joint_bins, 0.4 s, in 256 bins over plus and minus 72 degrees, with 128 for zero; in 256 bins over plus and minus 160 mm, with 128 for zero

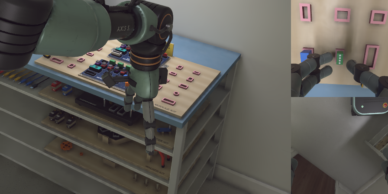R joints -24 88 132 72 -74 -46, 327 -369 1069, 0 0 -100, 0 100 0, 126, tips 0 -75 146, 12 74 147, -12 74 147. L joints -35 53 98 49 -60 53, 250 483 843, 0 0 -100, -70 -71 0, 20, tips 0 19 145, 12 -18 146, -12 -18 146. Torso joints 877. Base. Camera 128 -1007 1584, 26 79 -55, 96 -26 6

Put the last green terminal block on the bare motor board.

128 128 128 128 128 128 255 128 128 128 128 128 128 128 128 128 129 126 126 127 128 126 42 128 128 128 128 128 128 128 128 128 128 128 128 128
